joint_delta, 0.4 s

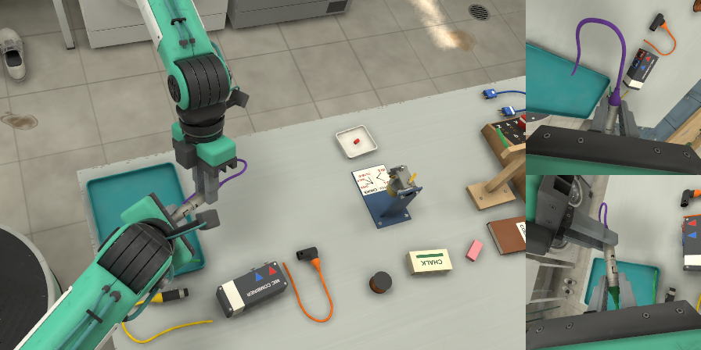R joints 85 12 -83 85 98 -56 16, 596 174 184, 0 66 -75, 80 -45 -40, 17. L joints 116 52 -120 104 108 -53 102, 628 238 182, 24 -34 -91, 80 -47 38, 17. Torso joints 625. Camera 724 -162 988, -2 50 -86, 94 30 15

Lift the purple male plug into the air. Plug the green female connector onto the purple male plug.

R500500500499501499498483 L500491501493507487501483
